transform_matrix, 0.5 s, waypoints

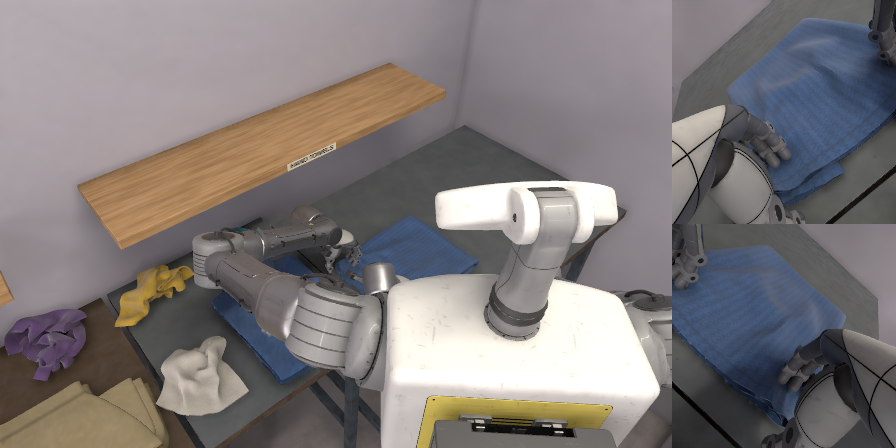R 524 103 30, -4 3 -100, 80 -60 -5, 58, tips 13 14 134, 25 88 136, 7 88 135, -11 88 132. L 674 244 29, -3 4 -100, -59 80 5, 57, tips 13 -14 134, 25 -88 135, 6 -88 135, -12 -89 131. Base. Camera -363 199 1139, 74 5 -67, 6 -100 0
right matrix: 0.599 0.800 -0.043 0.524 0.801 -0.598 0.031 0.103 -0.001 -0.053 -0.999 0.030; gripper: 0.058; thumb: 0.013 0.014 0.134; index: 0.025 0.088 0.136; middle: 0.007 0.088 0.135; ring: -0.011 0.088 0.132
left matrix: -0.805 -0.592 -0.030 0.674 -0.593 0.805 0.038 0.244 0.002 0.049 -0.999 0.029; gripper: 0.057; thumb: 0.013 -0.014 0.134; index: 0.025 -0.088 0.135; middle: 0.006 -0.088 0.135; ring: -0.012 -0.089 0.131
base: 0.000 0.000 0.000

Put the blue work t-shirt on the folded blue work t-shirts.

right matrix: 0.599 0.799 -0.043 0.545 0.801 -0.598 0.032 0.079 0.000 -0.054 -0.999 0.031; gripper: 0.059; thumb: 0.012 0.013 0.134; index: 0.025 0.089 0.136; middle: 0.007 0.089 0.135; ring: -0.011 0.089 0.132
left matrix: -0.806 -0.591 -0.030 0.697 -0.592 0.805 0.038 0.221 0.002 0.049 -0.999 0.029; gripper: 0.059; thumb: 0.012 -0.013 0.134; index: 0.025 -0.089 0.135; ring: -0.012 -0.090 0.131
